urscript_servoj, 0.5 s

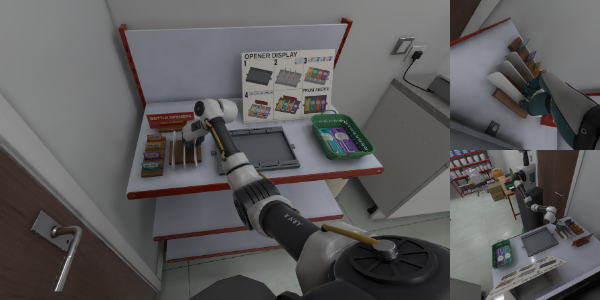R joints 42 9 68 37 -79 -76, 644 -237 891, 32 -13 -94, 38 93 0, 0, tips 15 41 124, 24 55 125, 7 55 125, -10 40 58, -21 40 53. Torso joints 377. Base. Head -29 45. Camera 73 -44 1480, 60 -35 -72, -49 -87 1
servoj([0.7328, 0.1609, 1.1839, 0.6425, -1.3824, -1.3264])
rq_move(255)
set_thumb([0.015, 0.041, 0.124])
set_index([0.024, 0.055, 0.125])
set_middle([0.007, 0.055, 0.125])
set_ring([-0.010, 0.040, 0.058])
set_little([-0.021, 0.040, 0.053])
set_torso([0.377])
set_base([0.000, 0.000, 0.0000])
set_head([-0.5141, 0.7854])

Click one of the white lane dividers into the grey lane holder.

servoj([0.7448, 0.2825, 1.2915, 0.7654, -1.5274, -1.2893])
set_thumb([0.017, 0.061, 0.116])
set_index([0.022, 0.045, 0.121])
set_middle([0.006, 0.046, 0.120])
set_ring([-0.010, 0.042, 0.057])
set_little([-0.021, 0.041, 0.051])
set_base([0.000, 0.000, 0.0006])
